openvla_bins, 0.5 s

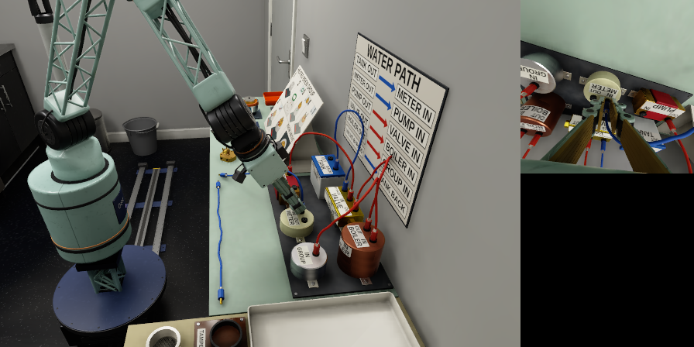R 102 86 1004, 49 62 61, -30 -54 78, 13. Camera 701, 0 -84 -55

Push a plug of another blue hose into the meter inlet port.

128 136 134 128 128 128 0
